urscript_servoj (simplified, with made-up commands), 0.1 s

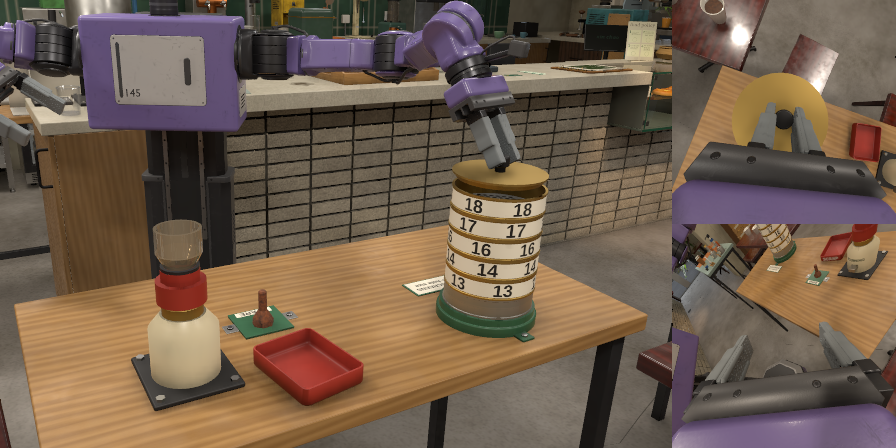R joints 113 63 68 108 135 60 -60, 488 -112 281, 2 85 -52, 92 -22 -33, 94. L joints 96 69 96 66 42 87 10, 618 630 264, 44 35 -83, 61 -79 0, 25. Torso joints 741. Base. Camera 1564 365 491, -94 2 -34, 1 100 2
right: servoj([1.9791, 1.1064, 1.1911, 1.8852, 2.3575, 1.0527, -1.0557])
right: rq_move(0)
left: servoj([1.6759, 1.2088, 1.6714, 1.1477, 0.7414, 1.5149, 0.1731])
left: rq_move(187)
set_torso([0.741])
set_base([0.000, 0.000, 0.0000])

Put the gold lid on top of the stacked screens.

right: servoj([1.9781, 1.1068, 1.1913, 1.8842, 2.3583, 1.0542, -1.0579])
left: servoj([1.6470, 1.2180, 1.6684, 1.1571, 0.7535, 1.4748, 0.2003])
left: rq_move(214)
